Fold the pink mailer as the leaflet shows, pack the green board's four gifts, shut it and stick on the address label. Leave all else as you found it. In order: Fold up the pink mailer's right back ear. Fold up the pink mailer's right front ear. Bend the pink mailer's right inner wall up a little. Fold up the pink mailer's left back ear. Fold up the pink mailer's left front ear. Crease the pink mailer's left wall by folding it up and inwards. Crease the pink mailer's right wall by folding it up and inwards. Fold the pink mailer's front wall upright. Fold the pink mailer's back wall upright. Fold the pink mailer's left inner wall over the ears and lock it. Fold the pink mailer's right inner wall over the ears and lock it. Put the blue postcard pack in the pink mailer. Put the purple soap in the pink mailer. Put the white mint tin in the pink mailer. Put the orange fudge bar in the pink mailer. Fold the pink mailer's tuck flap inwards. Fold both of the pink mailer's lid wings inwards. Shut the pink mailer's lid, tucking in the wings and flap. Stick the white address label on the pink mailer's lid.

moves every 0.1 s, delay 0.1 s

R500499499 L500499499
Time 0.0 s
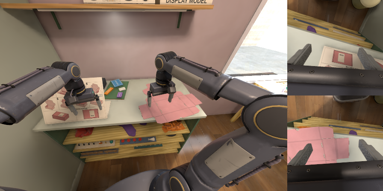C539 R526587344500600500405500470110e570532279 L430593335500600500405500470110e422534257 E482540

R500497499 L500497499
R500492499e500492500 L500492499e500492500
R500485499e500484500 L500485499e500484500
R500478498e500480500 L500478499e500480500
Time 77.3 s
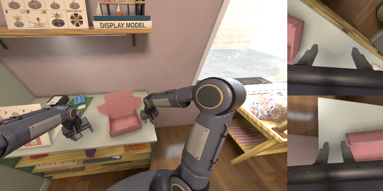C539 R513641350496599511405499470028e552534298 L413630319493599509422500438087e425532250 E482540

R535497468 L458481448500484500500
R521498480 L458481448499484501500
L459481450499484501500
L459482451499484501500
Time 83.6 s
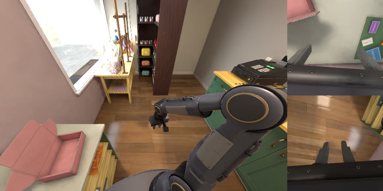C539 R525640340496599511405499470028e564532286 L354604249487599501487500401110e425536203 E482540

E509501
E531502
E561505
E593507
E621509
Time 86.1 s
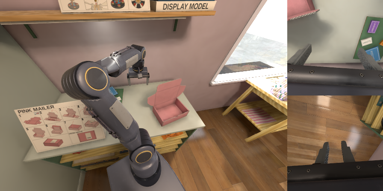C545 R617638229510599506453499588028e571530181 L495601382498599513400499492110e466533302 E562546

L493496512501494501500e520494504
L491497514501494501500e523494506
L489498516500494501500e526495510
L487501518500493502500e527496514
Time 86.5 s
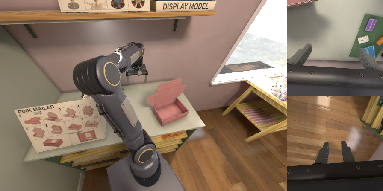C545 R617638229510599506453499588028e570530181 L492600387496599513401498485110e475530304 E562546

L486504521501493502500
L483507523501493501500
L480510524500493501500e523506526
L477513525500493501500e519510529
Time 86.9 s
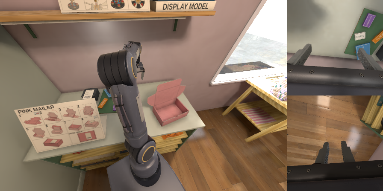C545 R617638229510599506453499588028e570530181 L485602397492599512403496474110e487530312 E562546

L472518525500493501500e514513532
L468522525500493500500e510516534
L465525522501493500500e504518533
L461528520501492500500e499521533
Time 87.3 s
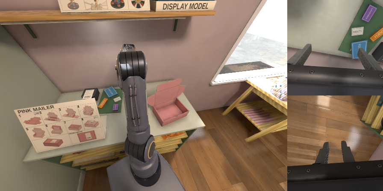C545 R617638229510599506453499588028e570530181 L474610408490599511407495464110e494536326 E562546

L459528517501493500500e493523531
L457530514501493499500e489524529
L457529510501493499500e485524526
L456528506501494499500
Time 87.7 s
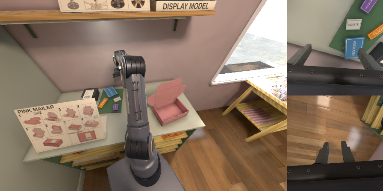C545 R617638229510599506453499588028e570530181 L456623416490599510411496454110e492546340 E562546

L458527503501494499500
L462524500502495499500
L467520498502496499500
L470517496501496499500
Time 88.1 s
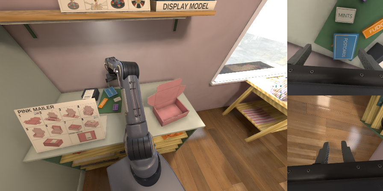C545 R617638229510599506453499588028e571530181 L438635419491599510416498446110e484556349 E562546

L476513496501496499500
L484509497
L491505498501499500500
L496501499
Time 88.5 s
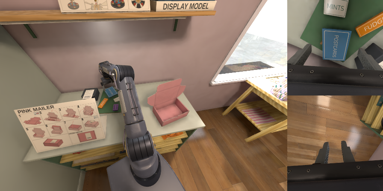C545 R617638229510599506453499588028e571530181 L428642418492599511419500442110e478562351 E562546

hold
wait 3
L500499498
L500498498
hold
